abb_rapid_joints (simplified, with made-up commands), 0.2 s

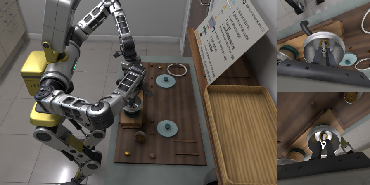R joints 107 33 -99 103 -67 86 -86, 397 -93 968, -14 7 -99, -45 -89 0, 16. L joints 128 33 -120 116 -70 64 40, 395 97 967, 12 -9 -99, 55 84 0, 16. Torso joints 357. Base. Camera 453 -953 1880, -2 71 -70, 100 3 1
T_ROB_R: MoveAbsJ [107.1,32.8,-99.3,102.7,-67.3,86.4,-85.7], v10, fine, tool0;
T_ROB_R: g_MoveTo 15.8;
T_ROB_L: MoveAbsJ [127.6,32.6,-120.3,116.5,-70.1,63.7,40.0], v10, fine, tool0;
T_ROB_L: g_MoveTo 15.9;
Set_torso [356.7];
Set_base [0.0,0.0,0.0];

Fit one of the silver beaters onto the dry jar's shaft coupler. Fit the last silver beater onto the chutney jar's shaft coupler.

T_ROB_R: MoveAbsJ [105.7,33.0,-100.1,103.2,-69.0,84.9,-85.5], v80, fine, tool0;
T_ROB_R: g_MoveTo 0.0;
T_ROB_L: MoveAbsJ [126.4,32.2,-121.7,116.9,-72.1,61.7,40.9], v80, fine, tool0;
T_ROB_L: g_MoveTo 0.0;
Set_base [-0.1,0.0,0.0];
